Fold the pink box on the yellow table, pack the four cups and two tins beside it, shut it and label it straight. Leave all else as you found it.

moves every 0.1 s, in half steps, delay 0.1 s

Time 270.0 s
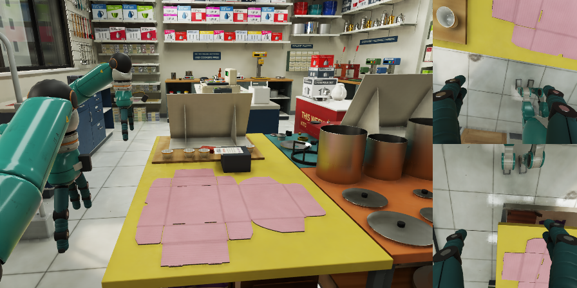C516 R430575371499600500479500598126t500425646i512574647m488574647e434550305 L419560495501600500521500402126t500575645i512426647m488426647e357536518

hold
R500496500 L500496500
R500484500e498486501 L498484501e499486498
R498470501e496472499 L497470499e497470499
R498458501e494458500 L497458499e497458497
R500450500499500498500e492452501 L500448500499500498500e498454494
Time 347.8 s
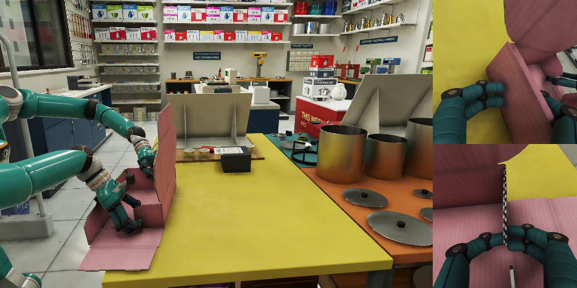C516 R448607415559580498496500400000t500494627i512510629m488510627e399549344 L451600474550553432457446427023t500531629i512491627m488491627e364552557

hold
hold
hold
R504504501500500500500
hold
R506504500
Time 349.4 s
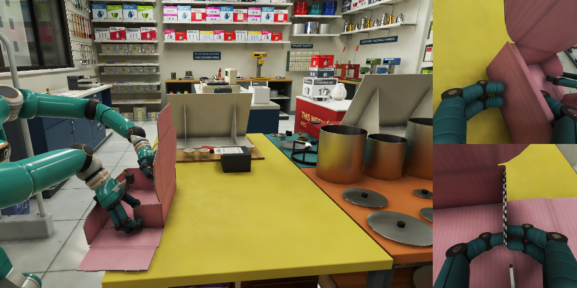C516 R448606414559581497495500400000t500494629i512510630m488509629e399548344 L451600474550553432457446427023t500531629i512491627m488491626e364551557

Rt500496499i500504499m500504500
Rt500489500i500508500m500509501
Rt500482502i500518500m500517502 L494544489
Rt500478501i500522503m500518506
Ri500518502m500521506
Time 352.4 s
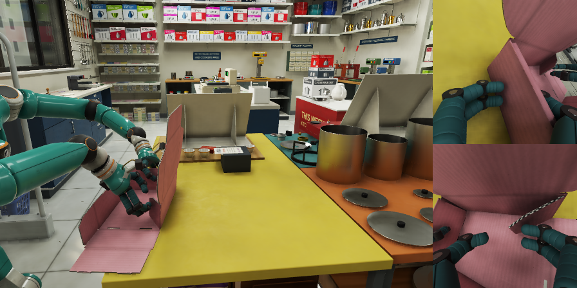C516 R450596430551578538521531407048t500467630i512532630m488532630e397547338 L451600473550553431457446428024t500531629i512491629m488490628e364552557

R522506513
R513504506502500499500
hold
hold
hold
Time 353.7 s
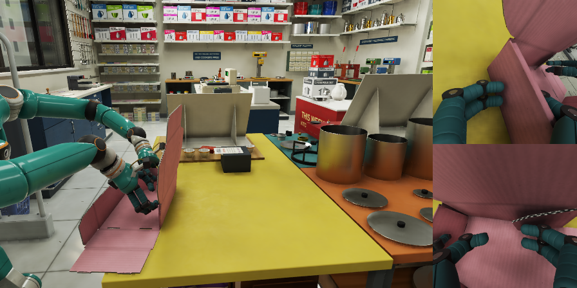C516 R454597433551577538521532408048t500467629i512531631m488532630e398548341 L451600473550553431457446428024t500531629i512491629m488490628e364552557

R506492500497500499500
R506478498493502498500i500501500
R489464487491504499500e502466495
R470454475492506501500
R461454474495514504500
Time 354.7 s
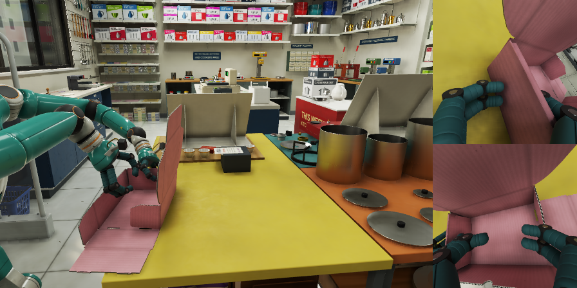C516 R441583428552583519483532407048t500467629i512532630m488532630e400539342 L451600473549553431457446428024t500531629i512491629m488490628e364552557

R474504516516560522500
R473504514516560522500e515506548
R473502514514560522500
R474502516514560522500
R474504516516560522500e508500535
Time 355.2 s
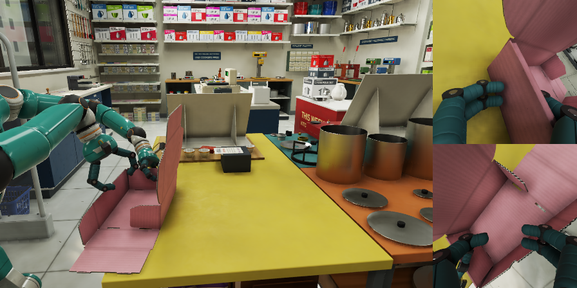C516 R432583432541591504430534438048t500467629i512532630m488532630e404542355 L451600473549553431457446428024t500531629i512491629m488490628e364552557

R473504514516560522500e508484527
R475504513514560522500e507472521
R475508513514558522500e506486517
R484524510512542515500
R498544505508526510500
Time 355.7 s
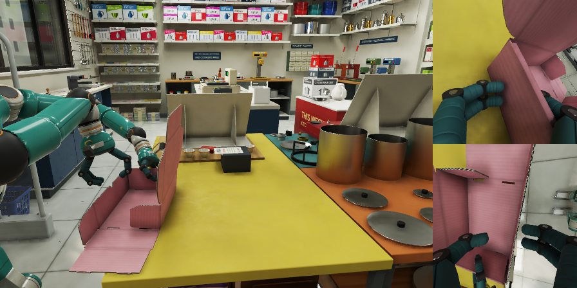C516 R424585436524597499403524490048t500467629i512532630m488532630e407539362 L451600473549553431457446428024t500531629i512491629m488490628e364552557

R507552502504512505500
R513548502501504502500
R517528500
R519508500
R519498500
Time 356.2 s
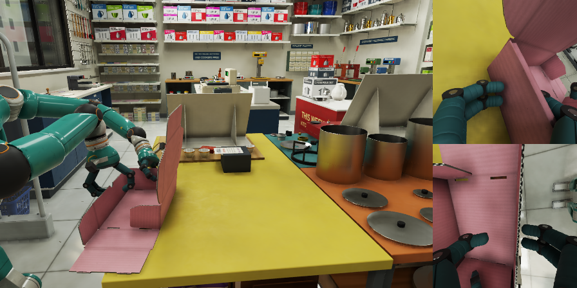C516 R426595436521598500402521499048t500467629i512532630m488532630e406546363 L451600473549553431457446428024t500531629i512491629m488490628e364552557

R517498500
R513500500i500499500
Ri500498500m500499500
Ri500497500m500498500
hold
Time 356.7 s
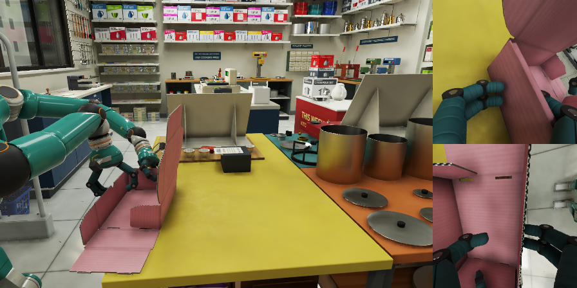C516 R428594436521598500402521499050t500467630i512534631m488533631e406545363 L451600473550553431457446428024t500531629i512491629m488490628e364552557

R504496501t500504500
R500472500t500511500i500498500m500499500
R501448502503500503500
R526456514515500512500t500512500
R556482527527500522500t500501499i500496499m500496499
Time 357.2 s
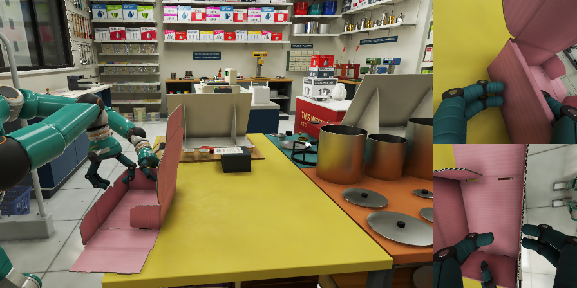C516 R428586437519598502402519500039t500476630i512532631m488532631e406542363 L451600473549553431457446428024t500531629i512491629m488490628e364552557

R572506536537500527500t500504496i500491497m500491497
R572524540540500524500t500499500i500493500m500493500
R553544541543500514500t500499501i500489501m500489501
R527562541544500503500i500491501m500491501
R515570541542502500500t500499501i500495501m500496501
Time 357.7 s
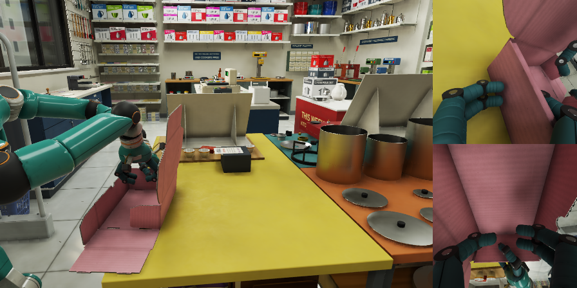C516 R443592448501593537400500503027t500478629i512523631m488523630e406549364 L451600473549553431457446428024t500531629i512491629m488490628e364552557

R511566543540502499500t500501500i500496500m500496500
R508550542527500499500t500503500 L494540494
R507534538t500503500 L493536492
R506520536504500499500t500504498i500496498m500496498 L495530491
R507514531t500508495i500492496m500492496 L495528493501502496500
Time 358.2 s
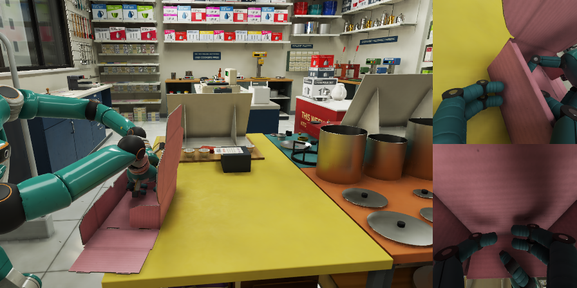C516 R445604460502581558400500503020t500480630i512517631m488517631e401564365 L451600473549553431457446428024t500531629i512491630m488490628e364552557

R505508526t500501499i500499499m500499499 L495526493
R503504520t500499502i500503502m500503502
R502504516
R502502516
R501502515i500501500
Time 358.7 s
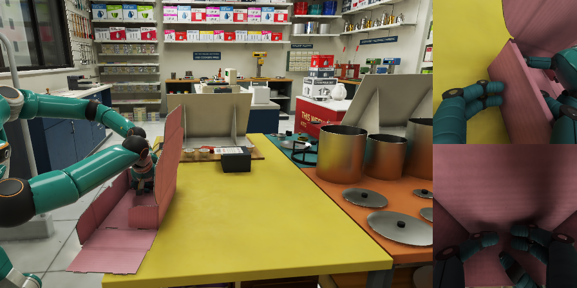C516 R446606466502581559400500503017t500482629i512516631m488517631e402565371 L451600473549552430456446428023t500530630i512491630m488490629e364552557

R503502514
R501502515
L496528495
L495532493
L495536493
Rm500500503 L496540495
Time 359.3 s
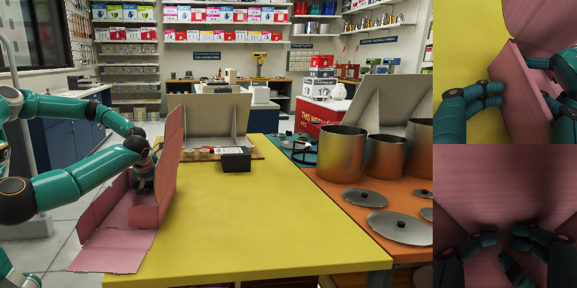C516 R446606467502581558400500503018t500482630i512517630m488517629e402564373 L451600473549552430456446428023t500530630i512491630m488489629e364552557

L496544495
hold
Rm500501504 L494546494
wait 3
Rm500502504 L494538494
L494530494
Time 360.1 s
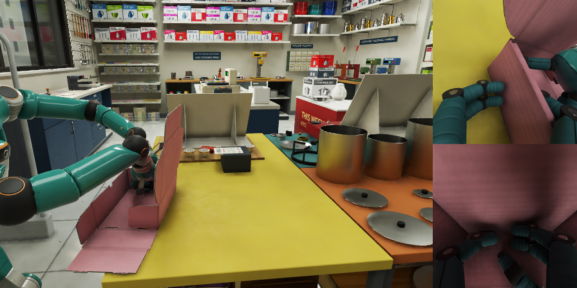C516 R445606467502581558400500503017t500482630i512517630m488516630e402564373 L451600473549552430457445428024t500531629i512491629m488490628e364553557

L494522494
Rm500502504 L495516493
R503500514m500502505 L495516493
hold
R501502515m500502504
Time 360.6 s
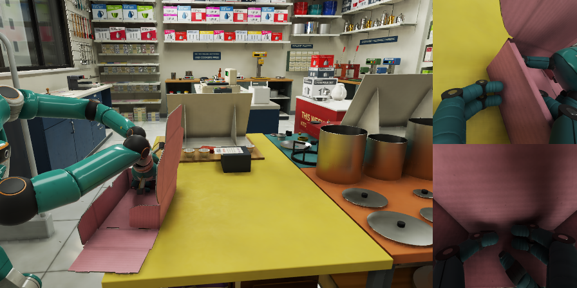C516 R446605467502581558400500503018t500482630i512517630m488517631e402564373 L451599473549553431456446428023t500529630i512489630m488488629e364552557

hold
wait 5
L497514491t500498500m500502500
L494510489t500499500i500501500m500501500
L493506487t500501501i500499500m500499500
R500502513m500502503 L495504485t500502505i500497500m500498500
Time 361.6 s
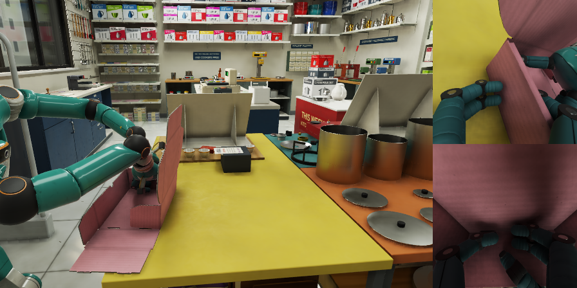C516 R446605467502581559400500503018t500482630i512517630m488517631e402564373 L451599473549553431457446428023t500528630i512488630m488487630e364551558

R500502513 L495504487t500504507i500497500m500497500
R498500513
R499498515 Li500500499
R499498515m500502502 Lt500502501m500501500
R499496515 Lt500499499m500502500
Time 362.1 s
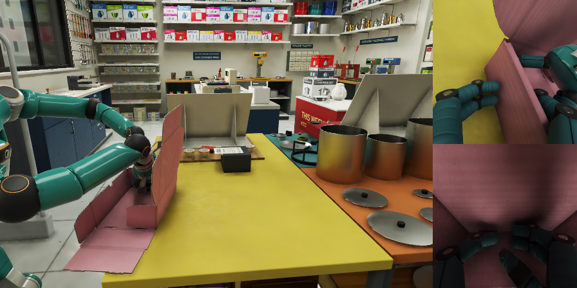C516 R446605469502581558400500503018t500482630i512517630m488517632e402564375 L450598472550552431455447428033t500533637i512484631m488482629e364551558

R498496513 Lt500501499
Lt500496495m500504500
Rm500501501 Lt500500497
Rm500501500 Lt500498496m500505500
Lt500501498
Lt500499501m500506500
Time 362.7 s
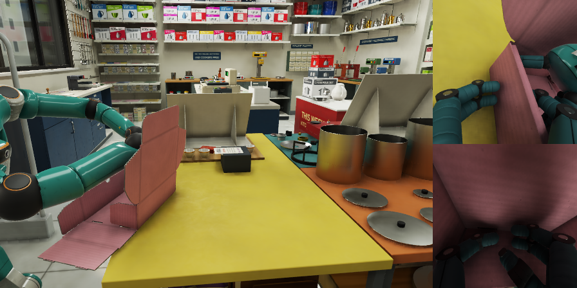C516 R446605470502581558400500504018t500482630i512517630m488517632e402564376 L451599472550552431455448428032t500532633i512485630m488481629e364551558

Rt500499500m500501500 Lt500500503
Li500490501m500500502
L495512491t500495496m500493502
Rt500499500 L497518491t500494495m500492502
Rm500500499 L497522492t500502498i500505499m500502500
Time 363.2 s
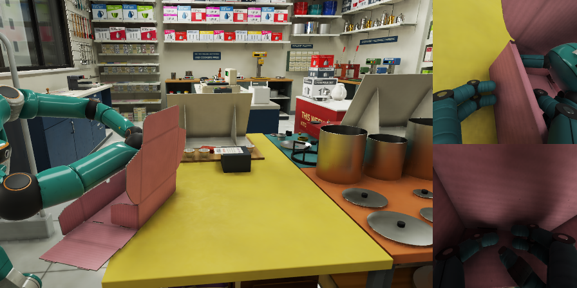C516 R446605470502581558400500504018t500482629i512517630m488518631e402564376 L450599472550552431455447428034t500529632i512477631m488479630e364551558

L496528495i500509498m500505499
L496534495t500505502
Rm500499500 L495536493t500500501i500504499
L495538491t500498500
Rm500499501 L495540491
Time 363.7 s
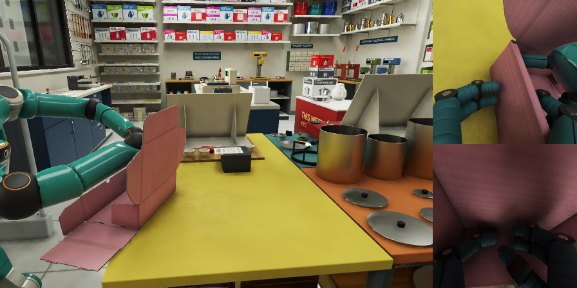C516 R446605471502581558400500504019t500481629i512517630m488518630e402563376 L451599472551552432455448427033t500533632i512484629m488482629e364551557

hold
L492540490m500501501
hold
Rt500501500
hold
hold
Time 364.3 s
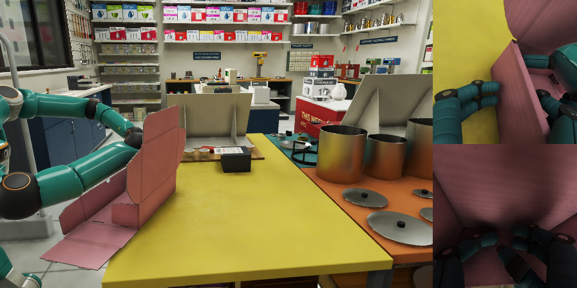C516 R446605471502581558400500504018t500481629i512517630m488517631e402564376 L451600472551553432456449427032t500533632i512484629m488483629e364551557

R504500505 L494540489495502498500
R504502505 L496538489494502494500
R505502507 L498536488493504492500
R505504507 L500536487492504488500
L500536487493502487500
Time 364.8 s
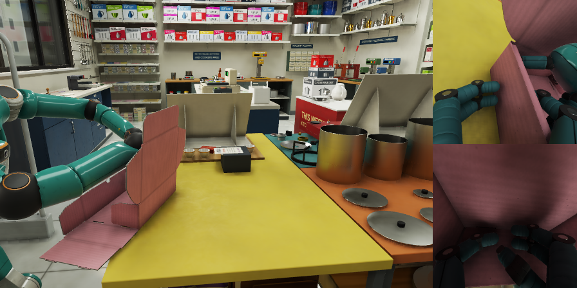C516 R446605471502581558400500503018t500482629i512517630m488517631e402564376 L451599472553550431454449427033t500534632i512484629m488482629e364552557

R505504507 L498538488495502491500
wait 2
L496538489
hold
Rt500499500
hold
R502502506501502502500t500494501i500504500m500504501
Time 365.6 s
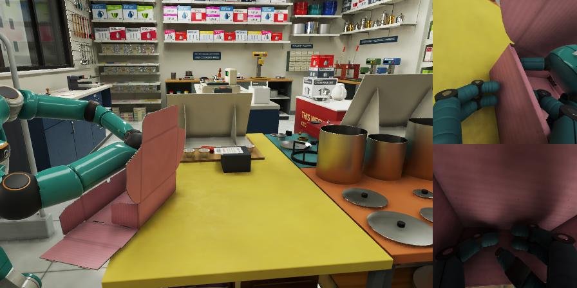C516 R446605471502581559400500503018t500482629i512517630m488517630e402564376 L452599472554547431452449428034t500534632i512484629m488481629e363554558

R497500491501514502500t500485501i500513500m500514501
R491494474499528503500t500480500i500515500m500518501
R487490458496530501500t500488500m500514500
R485482452492524503500t500496499i500506500m500506499 L495536491
R483468447485514505500t500501500m500500499 L495526491
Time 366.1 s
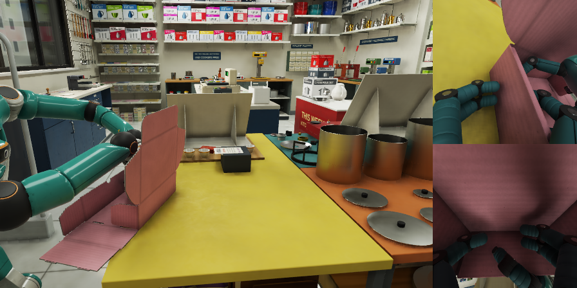C516 R443603464513582556402500522050t500465630i512531631m488533631e401565368 L452599472555547431453449428034t500534632i512484629m488482629e363553558

R482456443477504506500 L495516491
R478450440471500508500t500501500 L495504491496506495500
R475446437469498509500t500501500 L496494495499512496500
R473444437467498510500 L501486497503528501500t500499499i500501500
R471446438464498511500 L504478499505544507500t500499499i500496500m500499499
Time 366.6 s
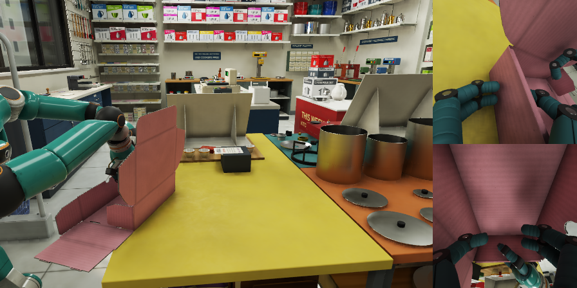C516 R437590447510593535403500526048t500467629i512532631m488532631e404553360 L451598472550548428448450431031t500531632i512484629m488482630e363555558

R467456431467494508500 L499480496515532512500t500499499i500499500m500501499
R463468420471488502500 L494486496532502512500t500498499i500497500m500499500
R471482436481488500500 L495494498531488508500t500502499i500495501m500495501
R485494471 Lt500494499
R499504496498498501500 Lt500499501i500500499m500500499
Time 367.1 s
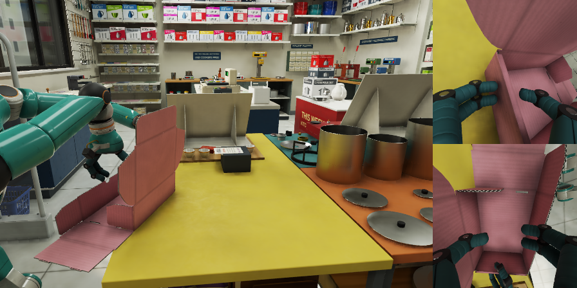C516 R429580429506599512402503520048t500467629i512532631m488532630e404541354 L450594471536565433444457429033t500531630i512480630m488480630e369548554

Lt500492498i500507497m500507497
L500502500502500499500t500496500i500499501m500499501
hold
Lt500499500
hold
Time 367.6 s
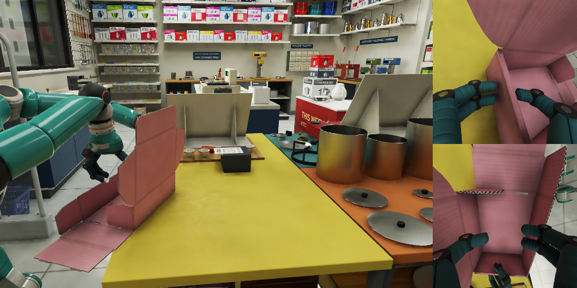C516 R429581429506599512402503519048t500467629i512532631m488532630e404541354 L450594471536565433444458429028t500524630i512479630m488479630e369548554

R497500491499498498500 L500500500505498502500m500499500
R485500471497492497500 L498498501517490505500i500499500
R478502457494490496500 L496498501524486506500
R479502452494488494500 L496500501526484508500
R479502452494488494500 L497500503529484509500
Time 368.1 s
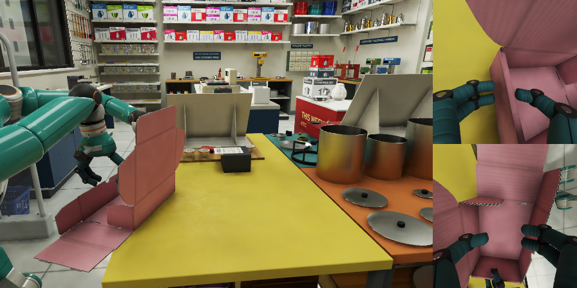C516 R425581422508599509401507514048t500467629i512532631m488532630e403541349 L450594472538575445451466420029t500524629i512478631m488478631e371542553

R479504452494488496500 L497500503529484509500
R477504453494488496500 L496500501526484508500
R477502453494488496500 L498500501526484508500
R473502444494486494500 L497506503529484511500
R467504425490480491500 L493520509536484519500
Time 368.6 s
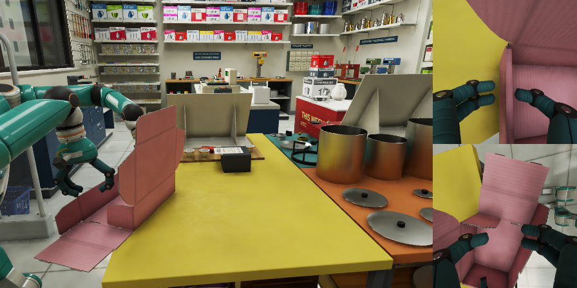C516 R419581409512599505401512501048t500467629i512532631m488532630e397540337 L449594473538588472466485407029t500524629i512477631m488478631e378534547

R468504429491482493500 L491524512535488520500
R484502461495490498500
hold
L501502504501500502500
hold
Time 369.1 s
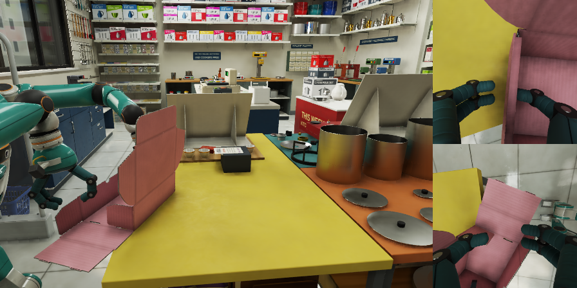C516 R414581397516599502402516490048t500467629i512532631m488532630e389537325 L448598475530595492474500404029t500524629i512477631m488478631e384532538

hold
hold
R498500501
R498498501 L496502499
hold
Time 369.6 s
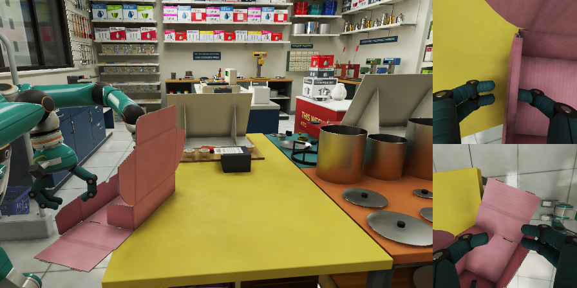C516 R414581398516599502402516490048t500467629i512532631m488532630e389537325 L448598475529595492474500404029t500524629i512477631m488478631e384532538

hold
R500500500
hold
L500500500t500497500i500503500m500503500
L501500496500504500500t500495500i500505500m500505500
L500500489499508498500i500505500m500505500
L500500489t500496500i500505500m500505500
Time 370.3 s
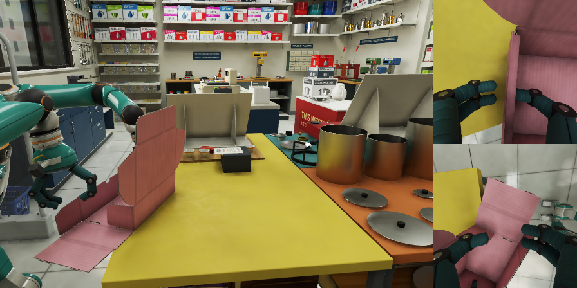C516 R414581398516599502402516490048t500467629i512532631m488532630e389537325 L447598474529595491472500404023t500520629i512480631m488481631e384532538

L499500496500502500500i500505500m500505500
L500500500t500498500i500505500m500505500
Lt500497500i500505500m500505500
Lt500497500i500505500m500505500
Lt500496500i500505500m500505500
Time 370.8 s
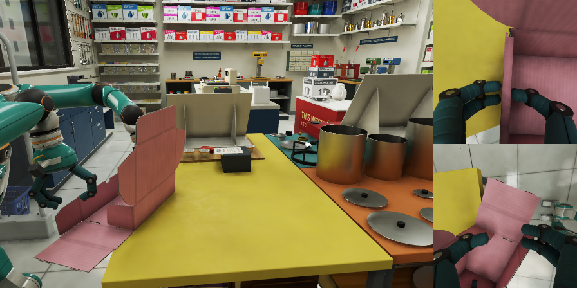C516 R414581398516599502402516490048t500467629i512532631m488532630e389537325 L447598474530595490470500405012t500516629i512487631m488487631e384532538

Lt500496500i500505500m500505500
Lt500501500i500501500m500501500
Lt500496497i500504497m500504497
Lt500490493i500508494m500508494
L498500501500496500500t500485490i500512492m500512492
L494500502500490500500
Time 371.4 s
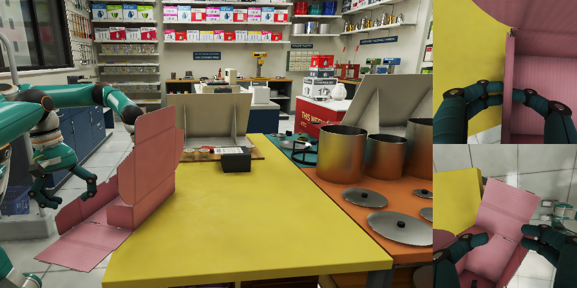C516 R414581398516599502402516490048t500467629i512532631m488532630e389537325 L447598473530595490470500405005t500514629i512491630m488491630e384532538

L491500503500482500500t500486492i500512494m500512494
L488498502500476500500e501490497
L486498503500472500500
L484500504500470500500t500486491m500512493
L484500504500472500500
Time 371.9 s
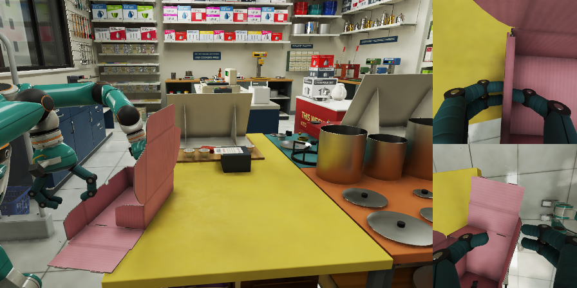C516 R414581398516599502402516490048t500467629i512532631m488532630e389537325 L445598474531595496488500401004t500513629i512492630m488492630e384531537

L487498505500474500500
L488500502500478500500
L492500501500484500500
L496500501500490500500
hold
